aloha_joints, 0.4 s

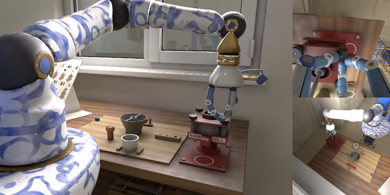R joints -6 68 -81 92 69 81 123, 458 -311 140, 1 1 -100, -91 42 -1, 11, tips 0 -14 144, 3 15 143, -8 8 144. Torso joints 530. Camera -244 -387 352, 89 41 -23, 42 -91 0
[-0.112, 1.189, -1.407, 1.602, 1.199, 1.413, 2.150, 0.08, 0.000, -0.014, 0.144, 0.003, 0.015, 0.143, -0.008, 0.008, 0.144, 0.530]

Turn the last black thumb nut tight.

[-0.083, 1.160, -1.365, 1.593, 1.183, 1.393, 1.938, 0.28, 0.000, -0.027, 0.147, 0.024, 0.013, 0.147, -0.025, 0.014, 0.147, 0.530]
